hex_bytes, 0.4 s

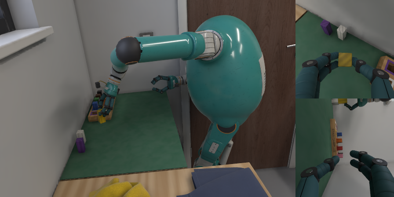R -9 526 1355, -95 -2 -30, 2 -100 0, 23, tips 0 -20 146, 12 19 147, -12 20 147. L -269 498 1006, -48 83 -28, -51 0 86, 23, tips 0 21 145, 12 -19 146, -12 -19 147. Base. Camera 1415, -4 41 91, 100 10 0

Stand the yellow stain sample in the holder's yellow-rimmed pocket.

800806802800800800D19800800800800800800800800800696BD371569B7EFA1FEF1800800800800800800800800800800800800
